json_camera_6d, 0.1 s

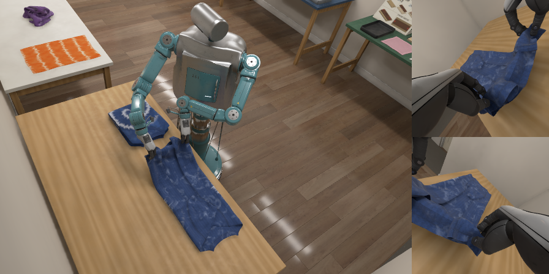R -301 94 1690, -12 65 75, 56 67 -49, 4, tips 18 41 122, 21 60 125, 5 60 125. L -128 17 1785, -12 66 74, -30 -74 60, 0, tips 20 -41 123, 25 -57 125, 5 -55 124. Base. Camera 1504, 12 -66 -75
{"right": {"position": [-0.301, 0.094, 1.690], "rotation": [0.820, -0.361, 0.443, 0.560, 0.665, -0.494], "gripper": 0.004, "thumb": [0.018, 0.041, 0.122], "index": [0.021, 0.060, 0.125], "middle": [0.005, 0.060, 0.125]}, "left": {"position": [-0.128, 0.017, 1.785], "rotation": [-0.947, 0.151, -0.285, -0.299, -0.739, 0.604], "gripper": 0.000, "thumb": [0.020, -0.041, 0.123], "index": [0.025, -0.057, 0.125], "middle": [0.005, -0.055, 0.124]}, "base": [0.000, 0.000, 0.000]}

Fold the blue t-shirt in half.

{"right": {"position": [-0.301, 0.094, 1.690], "rotation": [0.820, -0.362, 0.443, 0.560, 0.665, -0.494], "gripper": 0.000, "thumb": [0.019, 0.068, 0.109], "index": [0.019, 0.039, 0.116], "middle": [0.005, 0.048, 0.120]}, "left": {"position": [-0.128, 0.017, 1.785], "rotation": [-0.947, 0.150, -0.285, -0.299, -0.739, 0.604], "gripper": 0.000, "thumb": [0.019, -0.070, 0.107], "index": [0.020, -0.036, 0.116], "middle": [0.005, -0.047, 0.120]}, "base": [0.001, 0.002, 0.000]}
